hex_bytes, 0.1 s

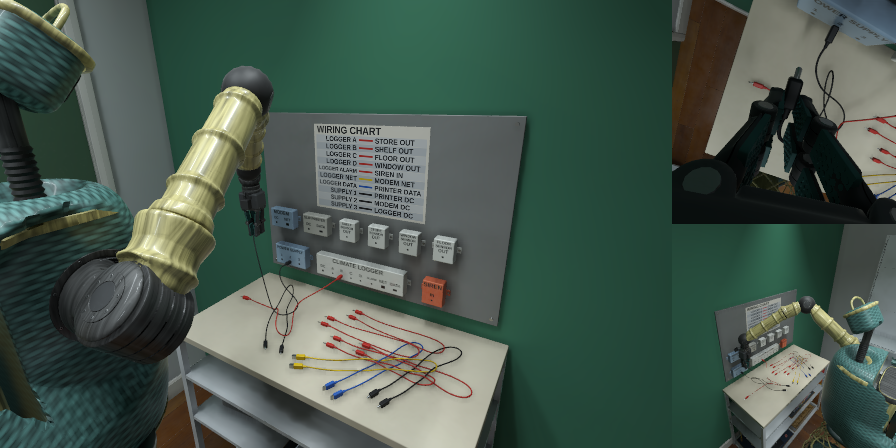R -305 481 1310, 2 100 4, 91 0 -42, 12. Camera 766, -1 34 94, 100 2 0

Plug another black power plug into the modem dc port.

8B17FA8187FA7F485CFFF
